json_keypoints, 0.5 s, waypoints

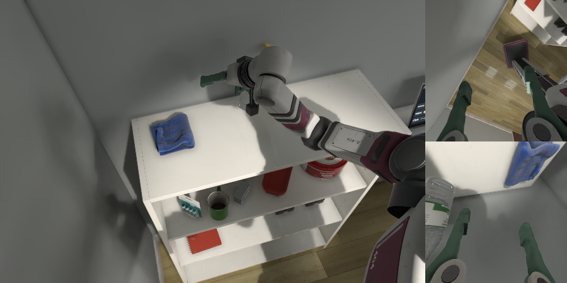R 549 -364 1211, 69 -21 -70, 67 55 50, 95. L 272 288 1315, 0 0 -100, 0 -100 0, 100. Camera 281 205 1802, 29 -53 -80, -90 -42 -4
{"right": {"points": [466.3, -339.4, 1294.8, 510.3, -395.6, 1182.7, 587.2, -332.7, 1239.8]}, "left": {"points": [271.7, 288.0, 1434.6, 271.6, 227.9, 1314.6, 271.7, 347.9, 1314.6]}}

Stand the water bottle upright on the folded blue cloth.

{"right": {"points": [389.1, -383.8, 1299.0, 420.5, -456.9, 1192.5, 507.4, -399.9, 1240.5]}, "left": {"points": [271.0, 287.4, 1434.8, 271.0, 227.5, 1314.8, 271.1, 347.5, 1314.8]}}
